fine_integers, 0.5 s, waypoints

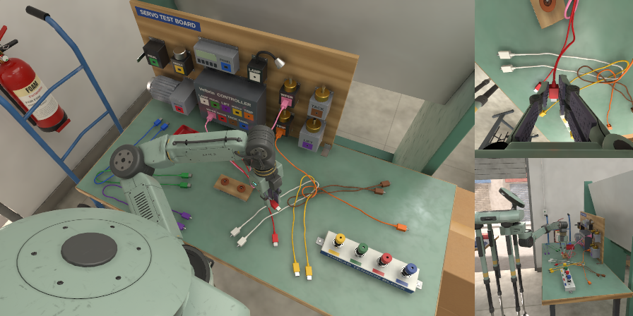R 567 -63 116, -6 -17 -98, 93 -37 0, 17. Base. Camera 144 -228 1008, 48 30 -83, 45 -89 -6
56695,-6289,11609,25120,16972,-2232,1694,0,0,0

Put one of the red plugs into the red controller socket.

60960,3185,15557,18722,23267,-1745,5,12,0,-1
